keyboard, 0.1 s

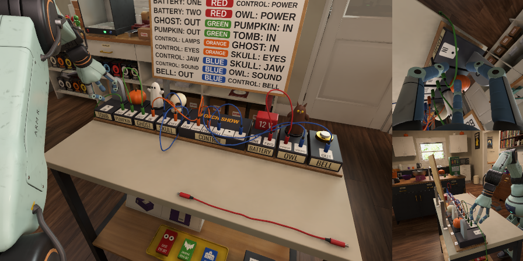R -352 370 806, 14 91 39, 33 -41 85, 39, tips 0 -28 147, 24 14 146, -24 14 146. Base. Camera 491, 0 56 83, 100 0 0

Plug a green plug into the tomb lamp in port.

> d1 f7 w3 x1
